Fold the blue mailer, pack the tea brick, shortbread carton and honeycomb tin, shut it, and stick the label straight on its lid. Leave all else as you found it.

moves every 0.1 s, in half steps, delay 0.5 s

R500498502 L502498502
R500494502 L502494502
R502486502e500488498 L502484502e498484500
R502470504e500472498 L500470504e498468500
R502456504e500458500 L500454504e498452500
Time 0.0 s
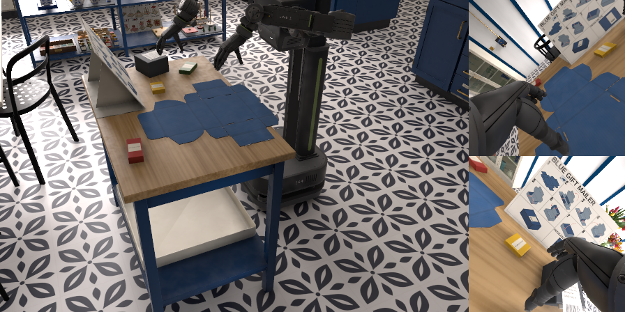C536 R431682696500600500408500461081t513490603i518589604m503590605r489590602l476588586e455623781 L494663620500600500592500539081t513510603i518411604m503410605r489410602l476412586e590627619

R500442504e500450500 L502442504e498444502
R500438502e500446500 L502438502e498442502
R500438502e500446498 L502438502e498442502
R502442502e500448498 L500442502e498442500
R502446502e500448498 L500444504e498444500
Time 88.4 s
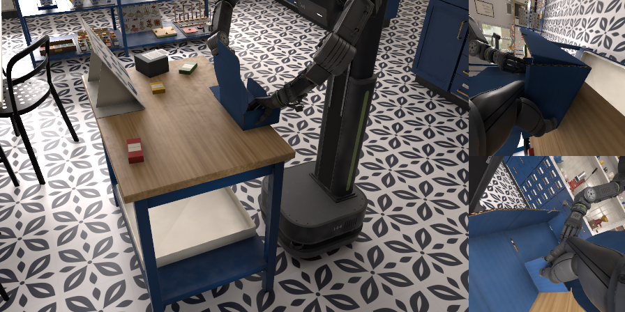C536 R495704647488598481563493423000t513536604i517546606m504544605r487540602l476542592e497626734 L518709596444577470546500411022t513475603i518439605m504441605r490443602l477442591e570620539

Lt502485495m500506499r500503499l500502500
Lt502485495i500507498m500506499r500505498
Lt502483494i500508498l500502500
Lt501487495i500507498r500503499
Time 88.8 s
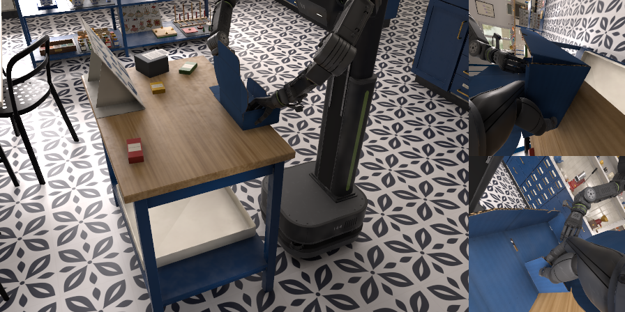C536 R495704647488598481563493423000t513536604i517546606m504544605r488539602l476542592e497626734 L518709596443577470546500411018t513473603i517442605m504443604r490444603l477442591e570620539

Ri498473483 L502498502t500495498i500502499m500501499r500501500l500499500
L502498504500498500500t500500499i500499500m500499500r500499500e508508499
L502498504500496500500e512512499
L504500503t500499500e514514498
Le510510499
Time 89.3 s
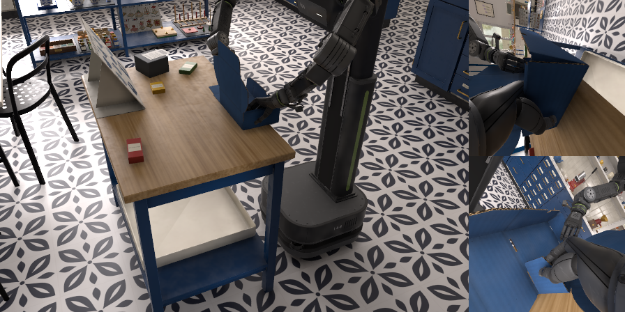C536 R495704647488598481563493423000t513536604i517546606m504544605r488539601l476541592e497626734 L518709596443577470547500411012t513470603i517446604m503446605r489447602l477447591e570620539

Lt500497500
Lt501496499i500502500
Lt500497500i500501500r500502500l500501500
Lt501487496i500506499m500504499
Lt502477491i500512497m500507498
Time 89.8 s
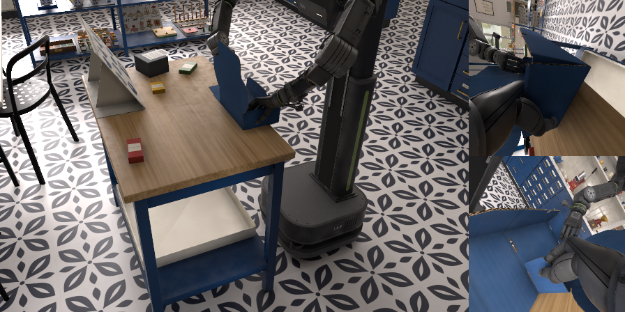C536 R495704647488598481563493423000t513536604i518546605m504543605r488539601l476541592e497626734 L518709596444577469548500412017t513474603i517444605m503444605r489445602l477445591e572621539

Lt503473488i500514496m500508497r501504499
L500498502t504473486i499513495m500507497r501506498
Lt504471484i499514494m501508497r501506498
Lt504474484i499512495m501507497r500507498
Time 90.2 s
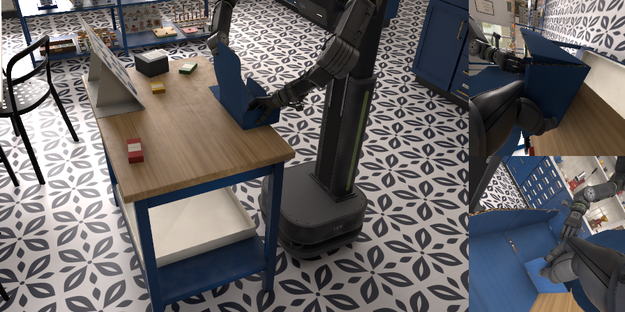C536 R495704647488598481563493423000t513536604i518546605m504543605r488539601l476541592e497626734 L518709596444577469548500412017t513474604i517444605m503444605r489446602l477445591e572622539

Lt504471483i500514494m501510497l500502500
Ll500503500
hold
Lr501507497
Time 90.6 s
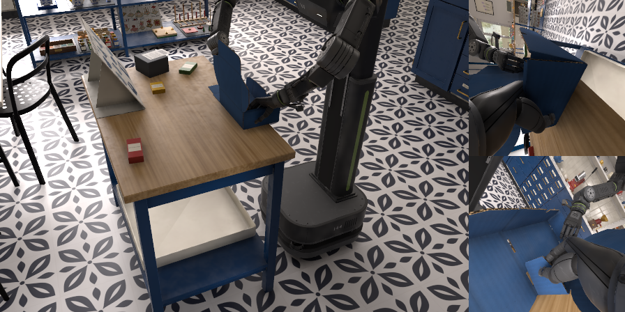C536 R495704647488598481563493423000t513536604i518546606m504543604r488537601l476541592e497626734 L519709596444577469548500412005t513466602i517450603m503448604r490448602l477446591e573622539

L500500500504502503500
Ri498472483r503494497 L502502498511508507500t504470482i499513495l501502500e541520491
L504506498513510508500
L504512498
L504518498
L504524498
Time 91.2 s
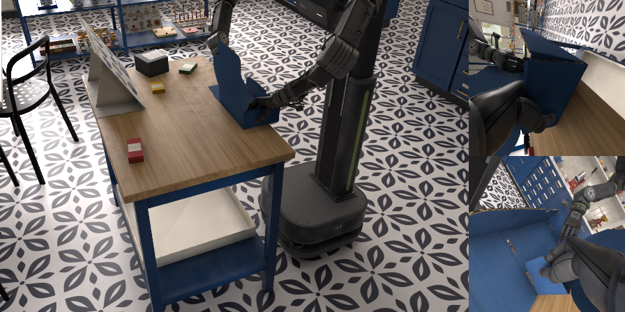C536 R495704647488598481563493423000t513536604i518546606m504543604r488537601l476541592e497626734 L518709596444577469548499412004t513467602i518451603m504450604r490449602l477448592e572622539

L504526498t505469481i499513494m500507496r500504499l500502499
hold
L502524496505506505500
L502522496511514511500
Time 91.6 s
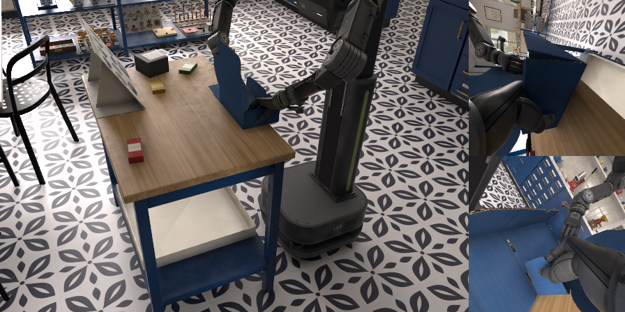C536 R495704647488597481563493423000t513536604i517546606m504543604r490538601l476541592e497626734 L518709597441577475544505411004t513467602i518452603m504450604r490449602l477448592e577624538

L502522496514516512500
Lm500507497r501505499
L501522494
hold
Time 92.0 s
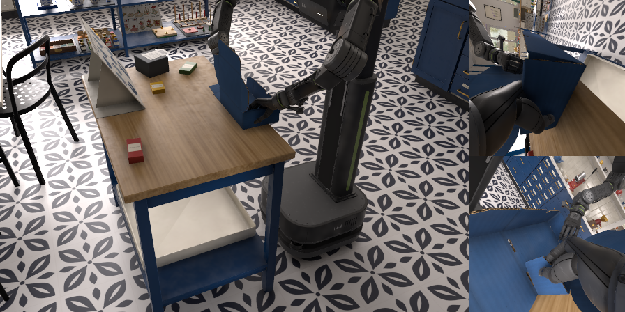C536 R495704647488597481563493423000t513536604i517546605m504543604r490538601l476541592e497626734 L519710597442578475545505411004t511467602i518452603m504450604r489449602l476448591e577624538

Lt506466480r500504498
L503524494509498505500
hold
hold
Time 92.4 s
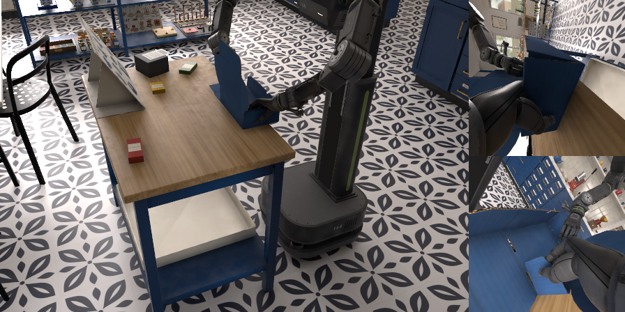C536 R496704648488597481563493423000t514536604i517547606m504543604r490538601l476541592e497626734 L518709597438577482538509408004t511470603i518454603m504453603r490451602l477450591e580625537

Ri498471482m500495497r501495497 Lt505468482i499509495m500504498r500503499
Lt504475489i499505498m500501500r500502500
Lt503481492i499502499m499500500r500501500l500499501
Lt502485495i499500500m500499501
Lt502487496i499499500m500499500r500501500
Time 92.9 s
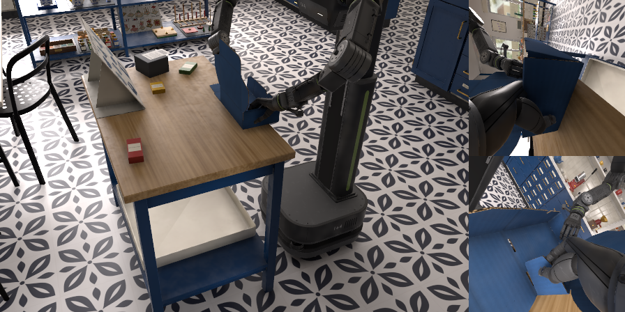C536 R496704647488597481563493423000t514536604i517547606m504543604r490538601l476541592e497626734 L518709597437576482537509407004t512470603i518454603m504453603r490452601l477450591e580625537

Lt502489497i500498501m500498501l500501500
L503524492t502490497i500497500r501500500
Lt502491498i500498501
Lt502492498i500498501m500499500
Lr500501500
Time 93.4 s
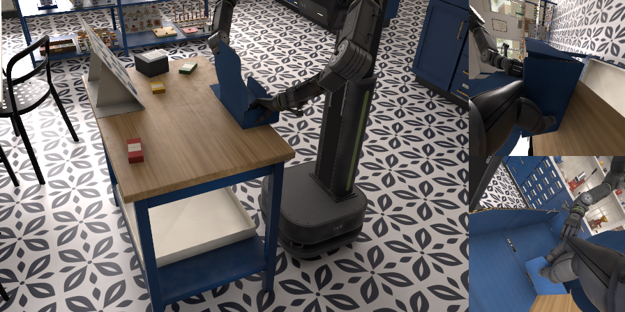C536 R496704648488597481563493423000t514536604i517547606m503543604r490538601l476541592e497626734 L518709597438576483537509408006t512471603i518453603m503452604r489452602l477449592e581625537

Lt502493498i500499500m500499500r499500500l500499500
R500500496 L500500496500500500500t502495499i500499500r499499500l500498500
Lt502499500i500499501m500499501r500497500l500497500
L498500498t502501501m500499501r500497500l500497500
